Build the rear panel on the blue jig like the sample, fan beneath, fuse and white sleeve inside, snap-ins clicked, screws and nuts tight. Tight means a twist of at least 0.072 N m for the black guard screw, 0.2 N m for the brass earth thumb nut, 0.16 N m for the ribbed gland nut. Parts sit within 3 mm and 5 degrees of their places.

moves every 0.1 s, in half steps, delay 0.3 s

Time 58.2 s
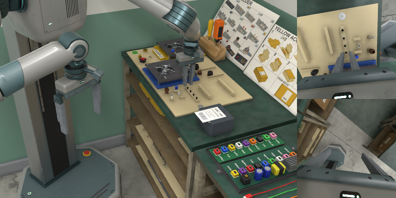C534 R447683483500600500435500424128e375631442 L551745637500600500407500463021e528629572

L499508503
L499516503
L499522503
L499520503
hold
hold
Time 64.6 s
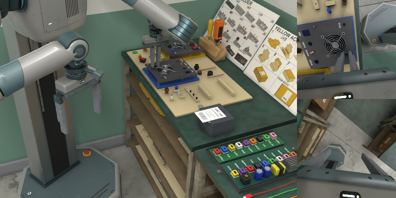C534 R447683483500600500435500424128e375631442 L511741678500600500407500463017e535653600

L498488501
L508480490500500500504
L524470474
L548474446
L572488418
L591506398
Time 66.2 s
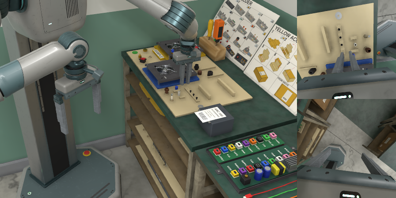C534 R447683483500600500435500424128e375631442 L550744635500600501407500463021e527627569

hold
hold
hold
hold
hold
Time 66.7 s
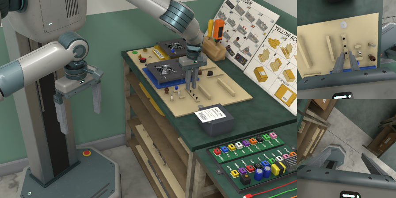C534 R447683483500600500435500424128e375631442 L554745630500600500407500463021e526627568

L499500503
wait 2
L499508503e497516502
L501516504e493524500
L501520504e487536499
L501518502e483538497
L500512500
hold
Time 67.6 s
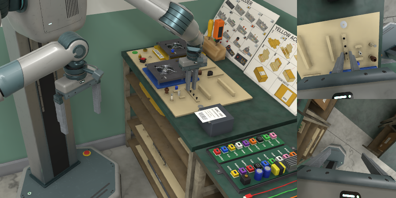C534 R447683483500600500435500424128e375631442 L554747630500600500407500463021e525630568

hold
hold
L498498501500500500486
hold
hold
hold
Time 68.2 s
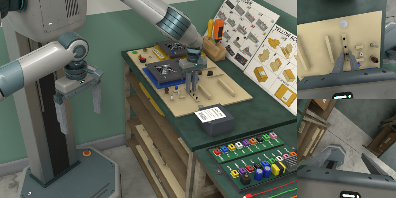C534 R447683483500600500435500424128e375631442 L554749630500600500407500463021e524633568

hold
L499500503498500501497
L499500503498500501505
hold
L498498501499500498500
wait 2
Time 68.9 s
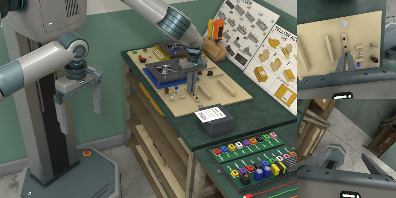C534 R447683483500600500435500424128e375631442 L554749630500600500407500463008e524633568

hold
L498488501
L495474503
L483458514
L464450529
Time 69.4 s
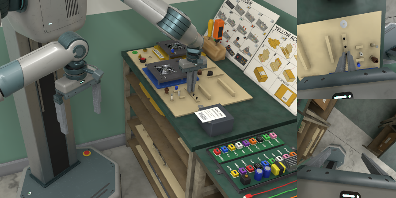C534 R447683483500600500435500424128e375631442 L554749630500600500407500463008e524633568

L435456553
L412464574
L395472587
L392474590
L397478586
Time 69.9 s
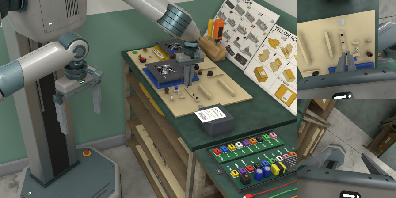C534 R447683483500600500435500424128e375631442 L547740636501600500407501463008e524630568

L405482578
L421492565
L438502551501500502500
L461510531
L480514516
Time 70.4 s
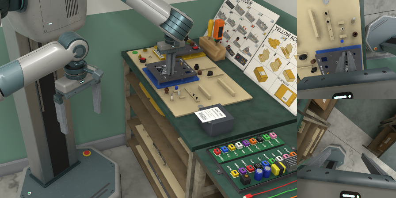C534 R447683483500600500435500424128e375631442 L526736654501600500407501463008e528640576

hold
hold
L498500501
hold
hold
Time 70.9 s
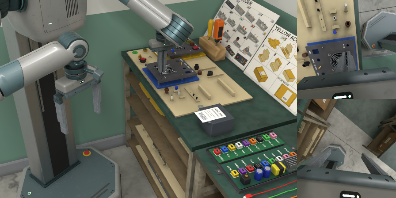C534 R447683483500600500435500424128e375631442 L519737659500600500407500463008e528645579

L498502501
L497504499
L499508498
L500508500
L498506501
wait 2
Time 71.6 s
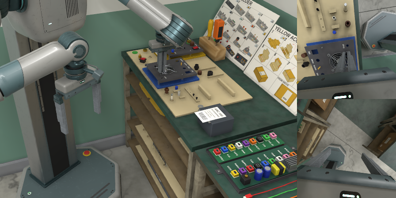C534 R447683483500600500435500424128e375631442 L519738659500600500407500463008e527645579

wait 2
L501500502
L501502502
L501504502
L498508501
L498508501
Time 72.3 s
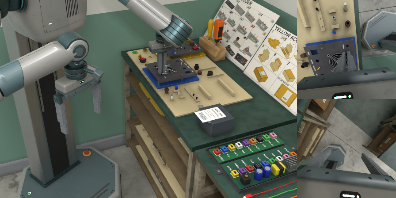C534 R447683483500600500435500424128e375631442 L519739659500600500407500463008e527646579

L498506501
L499504503
L499504503
L499506503
hold
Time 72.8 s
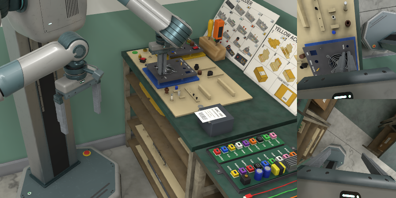C534 R447683483500600500435500424128e375631442 L519741659500600500407500463008e527647579

L498500501
hold
hold
hold
hold
hold
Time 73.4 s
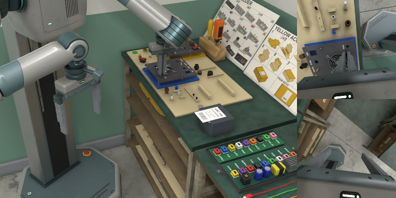C534 R447683483500600500435500424128e375631442 L519741659500600500407500463008e527647579

L499500503500500500510
L499500503500500500509
hold
hold
L498494501
L498486501
